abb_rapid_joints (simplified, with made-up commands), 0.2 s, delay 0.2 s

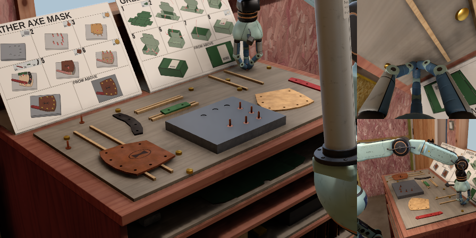R joints 24 67 39 2 61 -45, 627 -307 28, 7 -6 -100, 94 35 4, 0, tips 0 -7 146, 7 4 146, -8 5 146. Torso joints 260. Base. Camera -636 973 630, 72 -57 -40, -63 -77 -4
MoveAbsJ [24.5,67.1,39.1,2.2,61.0,-45.3], v10, fine, tool0;
g_MoveTo 0.4;
Set_thumb [0.0,-6.8,146.3];
Set_index [7.4,4.1,146.4];
Set_middle [-8.1,4.7,146.1];
Set_torso [260.1];
Set_base [0.0,0.0,0.0];

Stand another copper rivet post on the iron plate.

MoveAbsJ [24.1,63.9,44.6,2.1,58.6,-45.0], v150, fine, tool0;
g_MoveTo 0.0;
Set_thumb [0.0,-0.8,143.5];
Set_index [-0.8,-0.5,141.7];
Set_middle [0.3,0.0,141.4];
Set_base [-0.1,0.0,0.0];
